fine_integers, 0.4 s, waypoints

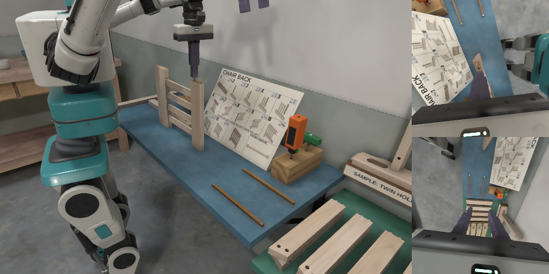R 445 -350 541, 17 -14 -98, 96 23 14, 48. L 416 -32 305, 0 0 -100, -100 -8 0, 0. Base. Camera 97 -910 563, 34 81 -49, 92 -38 1
44546,-35019,54073,18200,22832,-6,4769,41634,-3250,30523,23062,-21314,40,0,0,0,0

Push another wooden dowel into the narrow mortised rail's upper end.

44662,-35068,54013,18207,22841,-15,4769,41660,-3211,28718,23058,-21307,-87,23,-1,5,2
